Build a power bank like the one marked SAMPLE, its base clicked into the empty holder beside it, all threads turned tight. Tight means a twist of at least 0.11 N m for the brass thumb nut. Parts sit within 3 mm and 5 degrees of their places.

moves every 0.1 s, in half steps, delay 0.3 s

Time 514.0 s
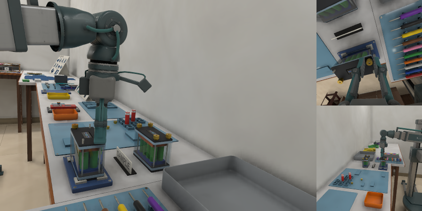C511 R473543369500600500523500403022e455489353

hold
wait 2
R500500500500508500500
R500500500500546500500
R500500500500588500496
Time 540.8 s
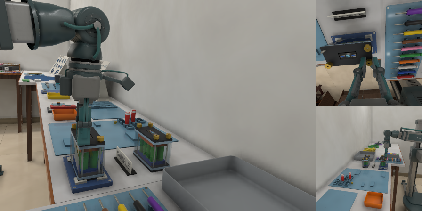C511 R465543364500600500544500410014e447490348

R500500500502546499500
R500500500500588500500
R500500500500618500500
R500500500500630500500
R500500500500632500500
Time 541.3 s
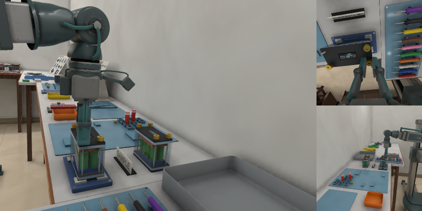C511 R465543364500600500537500407014e447490348

R500500500500634500500
R500500500500634500500
R500500500500634500500
R500500500500634500500
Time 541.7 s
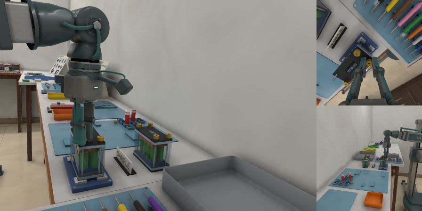C511 R465543364500600500464500407014e447490347

R500500500500634500500
R500500500500634500500
R500500500500632500500
R500500500500632500500
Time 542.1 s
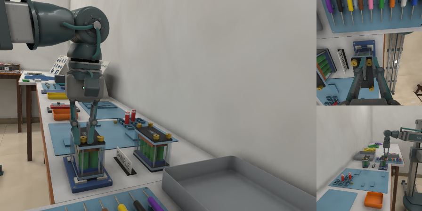C511 R465543364500600500407500462014e446490347

R500500500500634500500
R500500500500634500500
R498500501500634500500
R498500501501634502500
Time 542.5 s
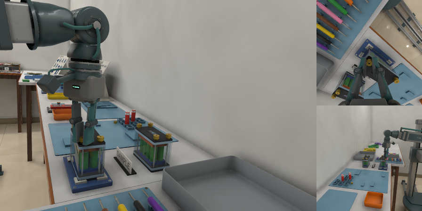C511 R465543364500600500409500541014e446490347

R498500501501634502500
R498500501501634502500
R498500501500632500500
R498500501500632500500
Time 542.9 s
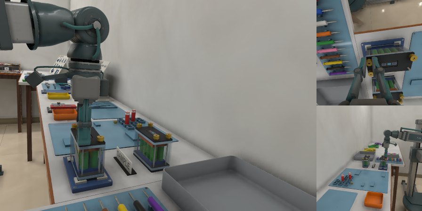C511 R465543364500600500468500595014e446490348

R498500501500634500500
R498500501500634500500
R498500501500634500500
R498500501500634500500
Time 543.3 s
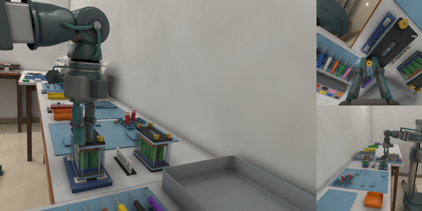C511 R465543364500600500546500589014e447490348

R498500501502634499500
R498500501502632499500
R498500501502626499500
R499500503500588500500
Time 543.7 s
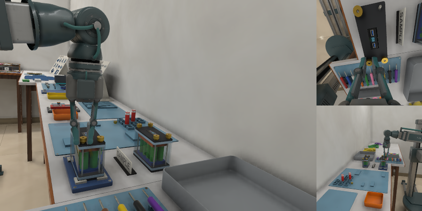C511 R465543364500600499596500527014e447490348

R499500503500546500500
hold
hold
hold
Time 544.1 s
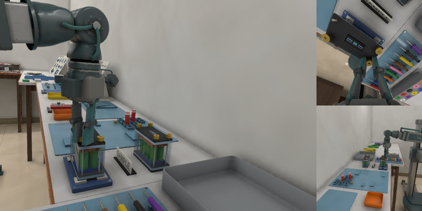C511 R465543364500600500590500456014e446490347

R501500502500498500510
R501500502500498500508
hold
hold
R500500500500492500500
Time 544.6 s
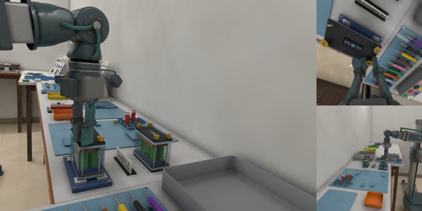C511 R465543364500600500586500450014e446490348

R499500498500454500500
R500500500500412500500
R500498500500382500500
R500498500500370500500
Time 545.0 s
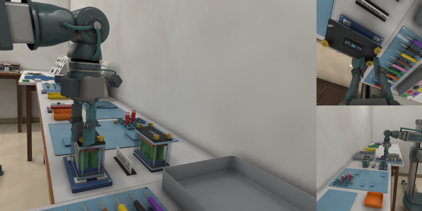C511 R465543365500600500587500451022e446490348

R500500500500368500500
R500500500500366500500
R500500500500366500500
R500500500500366500500
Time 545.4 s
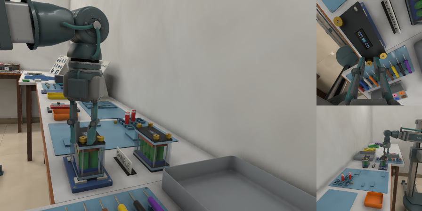C511 R465543365500600500599500510022e446490348

R500500500500366500500
R500500500500366500500
R500500500498366501500
R500500500498368501500
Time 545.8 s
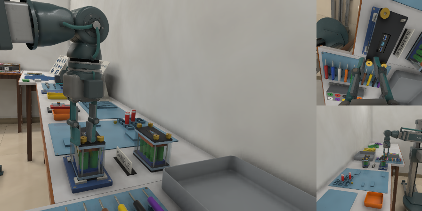C511 R465543364500600500561500579022e446490347

R500500500500368500500
R500500500500366500500
R500500500500366500500
R500500500500366500500
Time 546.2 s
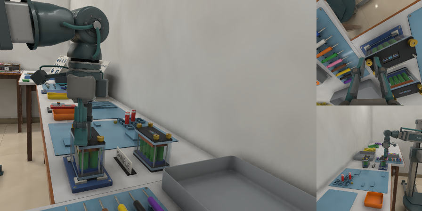C511 R465543364500600500484500599022e447490348

R500500500500366500500
R500500500500366500500
R500500500500366500500
R500500500500366500500
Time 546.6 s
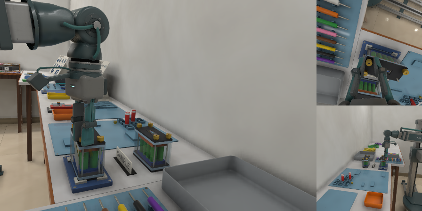C511 R465543365500600500417500556022e447490348

R500500500500368500500
R500500500500368500500
R500500500500366500500
R500500500500366500500
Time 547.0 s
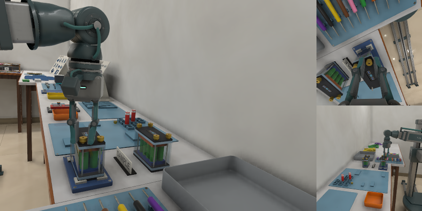C511 R465543364500600500402500478022e447490348

R500500500500366500500
R500500500500366500500
R500500500500366500500
R500500500500374500500
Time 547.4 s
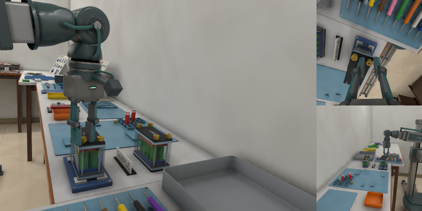C511 R465543364500600500449500414022e447490348

R500500500500412500500
hold
R500500500500486500500
hold
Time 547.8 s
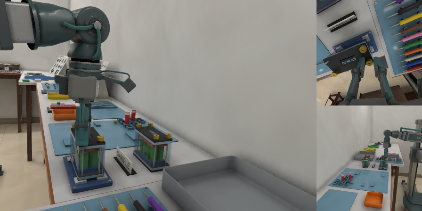C511 R465543364500600500526500403022e447490348

hold
R500500500500500500489
hold
hold
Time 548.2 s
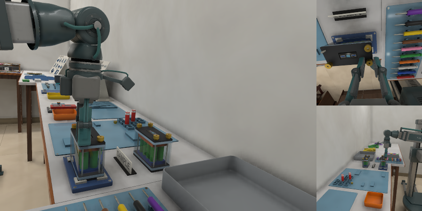C511 R465543365500600500545500411022e447490348

hold
hold
hold
R500500500500508500495
R500500500500546500500
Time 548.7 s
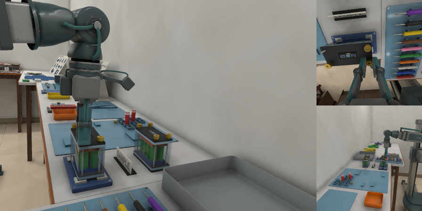C511 R465543364500600500545500411015e447490348

R500500500502588499500
R498500501502618499500
R498500501500630500500
R498500501500632500500
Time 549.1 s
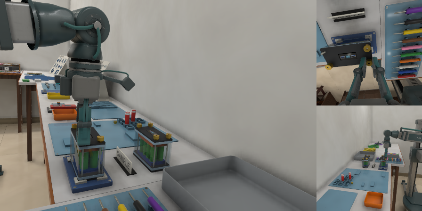C511 R465543364500600500537500407014e447490348

R500500500500634500500
R500500500500634500500
R500500500500634500500
R500500500500634500500
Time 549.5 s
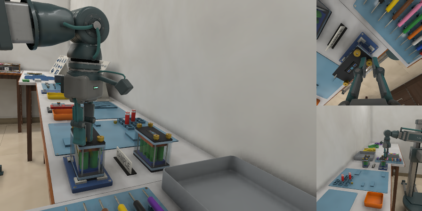C511 R465543364500600500464500407014e446490347

R500500500500634500500
R500500500500634500500
R500500500500632500500
R500500500500632500500
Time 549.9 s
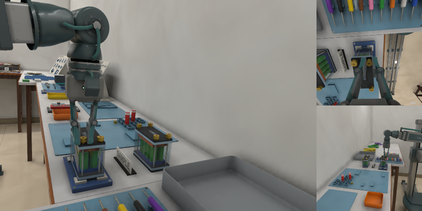C511 R465543364500600500407500462014e446490348

R500500500502634499500
R500500500502634499500
R498500501500634500500
R500500500500634500500
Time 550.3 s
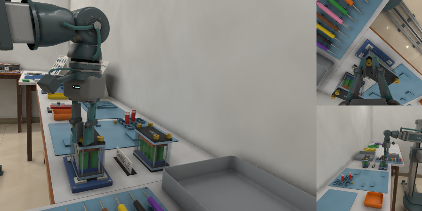C511 R465543364500600500409500541014e447490348

R500500500500634500500
R500500500500634500500
R500498500500634500500
R500498500500634500500
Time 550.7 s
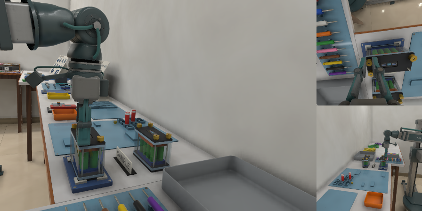C511 R465543364500600500467500594014e446490348

R498498501500634500500
R498498501500632500500
R500498500500632500500
R500498500500634500500
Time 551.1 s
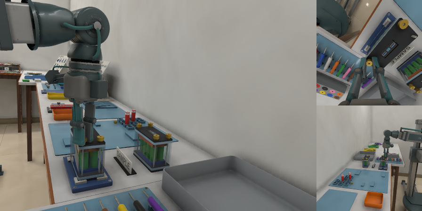C511 R465543364500600500546500589014e447490348

R500498500500634500500
R500498500500634500500
R498498501500626500500
R498498501500588500500
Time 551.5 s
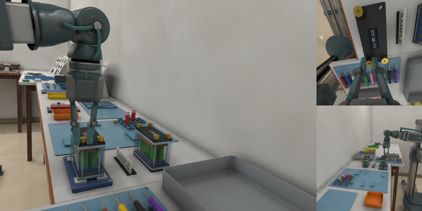C511 R465543364500600500596500528014e447490348

R498498501500546500500
hold
hold
hold
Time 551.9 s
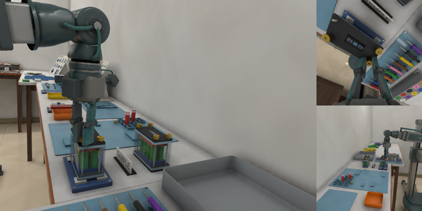C511 R465543364500600500590500456014e447490347

R500498500500498500510
R500498500500498500508
hold
R500500500
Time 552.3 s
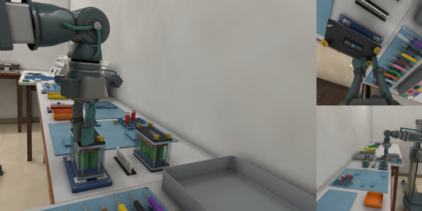C511 R465543364500600500586500450014e447490348

R500500500500492500500
R500500500500456500500
R500500500500412500500
R500500500500382500500
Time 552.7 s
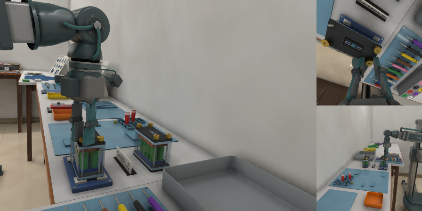C511 R465543364500600500587500450022e447490348

R500500500500370500500
R500500500500368500500
R500500500500366500500
R500500500500366500500
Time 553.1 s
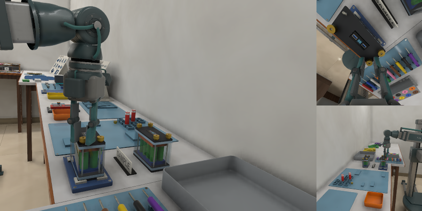C511 R465543364500600500600500490022e447490348

R500500500500366500500
R500500500500366500500
R500500500500366500500
R500500500500366500500
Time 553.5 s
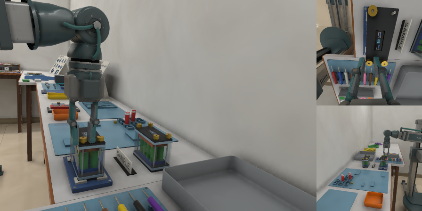C511 R465543364500600500576500565022e446490348

R500500500500366500500
R500500500500368500500
R500500500500368500500
R500500500500366500500
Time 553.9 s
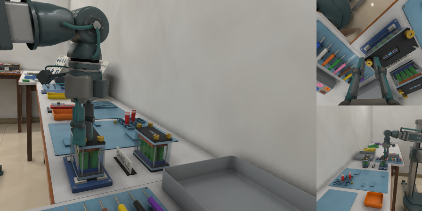C511 R465543364500600500504500600022e446490348

R500500500500366500500
R500500500500366500500
R500500500500366500500
R500500500500366500500
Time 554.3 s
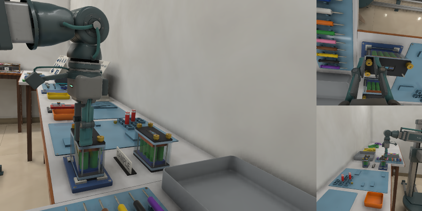C511 R465543364500600500431500572022e446490347

R500500500500368500500
R500500500500368500500
R500500500500366500500
R500500500500366500500
